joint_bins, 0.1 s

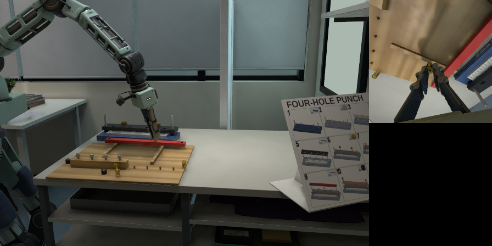R joints 3 51 -17 84 38 40 110, 653 -102 87, 24 13 -96, -48 88 -1, 13. Torso joints 390. Base. Camera 684 -1317 439, 6 97 -25, 100 -7 -2

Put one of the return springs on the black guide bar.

121 120 127 142 129 121 132 1 128 128 128 128
